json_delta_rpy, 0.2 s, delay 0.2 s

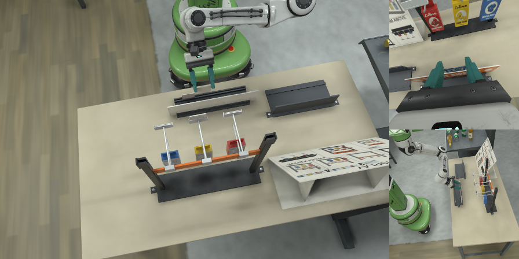R 713 -159 941, 75 1 -66, -1 -100 -2, 51. Base. Camera 1240 -251 1842, -38 3 -92, 19 98 -5

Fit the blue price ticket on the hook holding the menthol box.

{"arm": {"position": {"x": 30.3, "y": -26.2, "z": 24.2}, "rotation": {"roll": 0.9, "pitch": -0.2, "yaw": 0.1}, "grip": 0.52}}
